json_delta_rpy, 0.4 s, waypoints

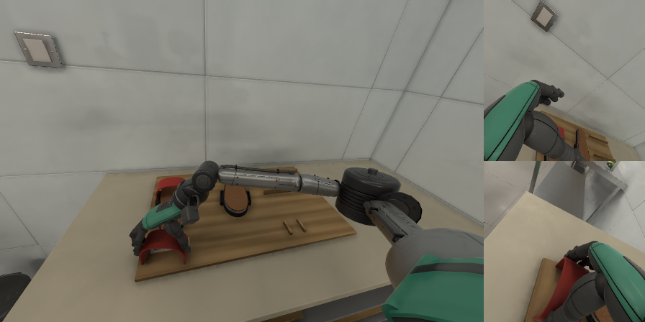R 473 -54 860, -12 7 -99, 45 89 0, 96, tips 15 -13 123, 21 101 125, 4 102 125, -12 101 121, -28 101 104. L 566 156 1194, -3 -97 -23, -100 2 3, 96, tips 15 12 123, 21 -106 124, 4 -106 125, -13 -107 122, -28 -104 102. Head -31 21. Camera 159 -48 1276, 72 -49 -49, -51 -85 9

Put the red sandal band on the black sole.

{"right": {"position": {"x": -0.1, "y": 0.0, "z": -0.3}, "rotation": {"roll": -0.1, "pitch": -0.4, "yaw": 0.5}, "grip": 0.86, "thumb": {"thumb_x": 0.2, "thumb_y": 27.1, "thumb_z": 5.6}, "index": {"index_x": 0.1, "index_y": -15.8, "index_z": 1.9}, "middle": {"middle_x": 0.0, "middle_y": -9.2, "middle_z": 0.1}, "ring": {"ring_x": 0.0, "ring_y": -3.0, "ring_z": 1.0}, "little": {"little_x": 0.0, "little_y": -6.4, "little_z": 3.4}}, "left": {"position": {"x": -0.1, "y": -0.2, "z": 0.0}, "rotation": {"roll": 0.0, "pitch": 0.0, "yaw": 0.2}}}
